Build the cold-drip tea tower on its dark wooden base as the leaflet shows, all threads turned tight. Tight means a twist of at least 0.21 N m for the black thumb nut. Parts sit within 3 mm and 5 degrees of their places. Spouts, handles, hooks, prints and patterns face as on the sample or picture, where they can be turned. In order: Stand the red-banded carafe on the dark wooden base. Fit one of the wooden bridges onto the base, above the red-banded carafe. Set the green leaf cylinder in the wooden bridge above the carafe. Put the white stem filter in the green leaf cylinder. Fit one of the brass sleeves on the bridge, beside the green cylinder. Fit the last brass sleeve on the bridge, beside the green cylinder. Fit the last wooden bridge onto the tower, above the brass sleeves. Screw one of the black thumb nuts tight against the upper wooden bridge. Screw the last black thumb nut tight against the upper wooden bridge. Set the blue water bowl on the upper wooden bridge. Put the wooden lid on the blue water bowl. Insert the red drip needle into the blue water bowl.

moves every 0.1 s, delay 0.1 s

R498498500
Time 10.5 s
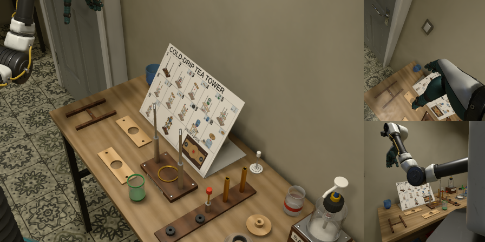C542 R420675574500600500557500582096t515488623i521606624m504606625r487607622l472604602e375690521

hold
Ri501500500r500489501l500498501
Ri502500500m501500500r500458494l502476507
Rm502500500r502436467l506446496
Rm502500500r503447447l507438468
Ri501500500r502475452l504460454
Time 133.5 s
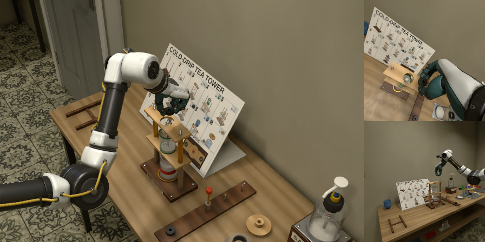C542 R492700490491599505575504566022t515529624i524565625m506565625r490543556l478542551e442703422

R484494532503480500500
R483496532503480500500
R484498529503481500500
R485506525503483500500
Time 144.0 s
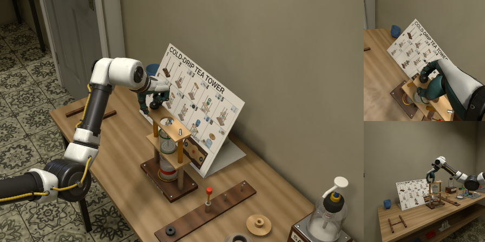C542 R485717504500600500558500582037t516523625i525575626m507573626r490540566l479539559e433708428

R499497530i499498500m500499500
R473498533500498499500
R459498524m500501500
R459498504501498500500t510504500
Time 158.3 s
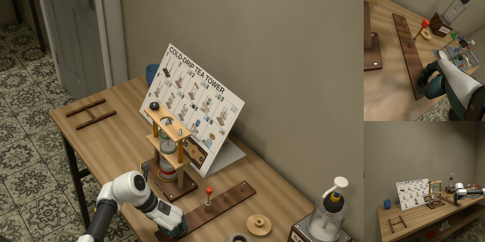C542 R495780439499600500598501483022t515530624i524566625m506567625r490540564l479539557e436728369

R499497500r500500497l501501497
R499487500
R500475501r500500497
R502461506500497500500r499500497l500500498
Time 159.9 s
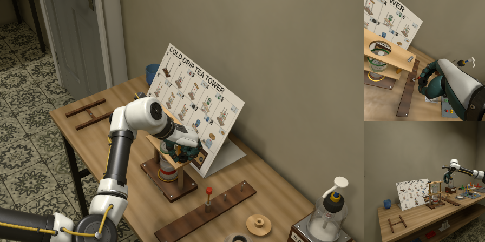C542 R504720463499600496591502542022t515530624i524566625m506567625r490542556l478542551e453705386

R500465520501484500500
R498467521502483500500
R496469522502483500500
R495473523502484499500
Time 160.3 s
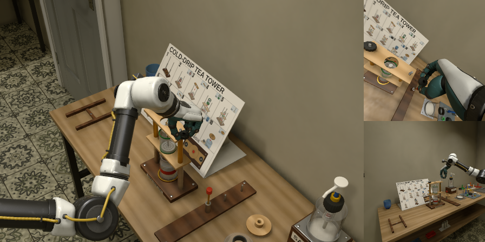C542 R504707472499600498578502563022t515530624i524566625m506567625r490542556l478542551e452703399

R495478522501485499500
R495490519501488500500
R496504514501491500500
R497515507
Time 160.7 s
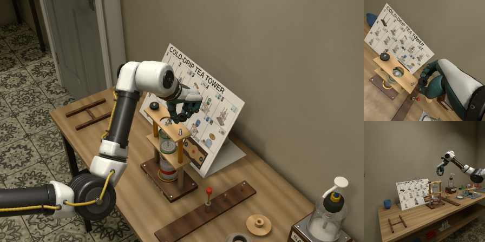C542 R502703480500600499566501575022t515530624i524566625m506567625r490542556l478542551e449702409

R498518501
R498512499
hold
hold
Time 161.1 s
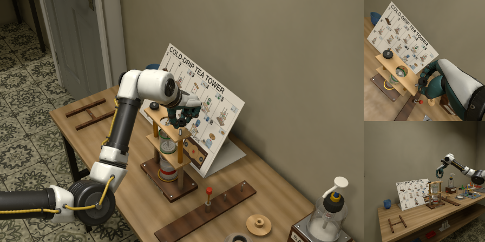C542 R502709481500600500565500576022t515530624i524566625m506567625r490542556l478542551e449704407

R498498499500499500500
R499498499
hold
hold
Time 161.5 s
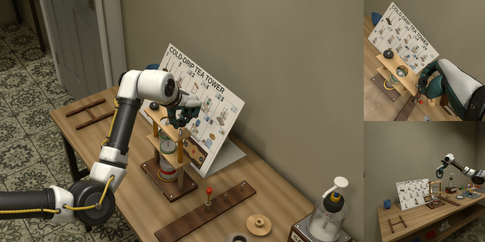C542 R502709481500600500564501577022t515530624i524566625m506567625r490542556l478542551e449704407

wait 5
R498498498
hold
Rt503517494i498490497r500501500
hold
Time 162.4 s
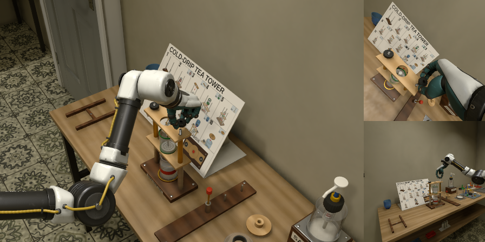C542 R502709481500600500564500577022t515530624i524566625m506567625r490542556l478542551e449704406

hold
hold
hold
hold
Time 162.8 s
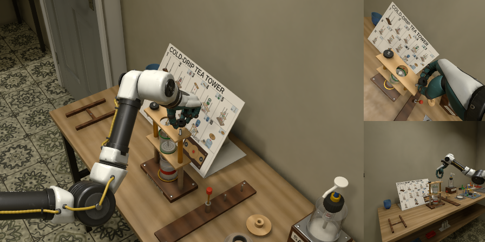C542 R502709481500600500564501577022t516529624i524566625m506567625r490543556l478542551e449704406

R497498498
R497499498t501517495m500492498
R497501497501500499500
R497502497
R498503497
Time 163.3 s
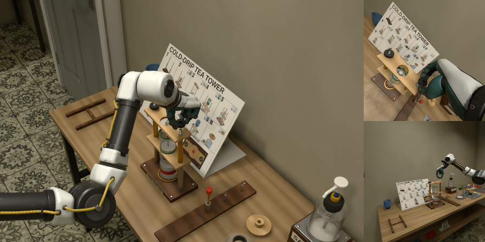C542 R502710480500600500564500577022t516529624i524566625m507567625r490543556l478542551e450705403

R498504499
R498505500
R498504500
hold
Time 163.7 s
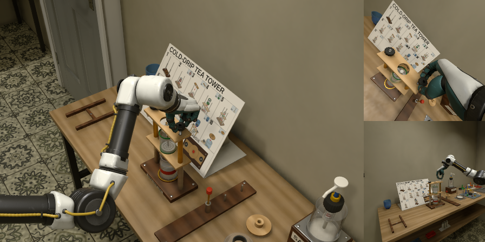C542 R501712480501600500564499577022t516529624i524566625m507567625r490543556l478542551e450706402

hold
R498499499
hold
hold
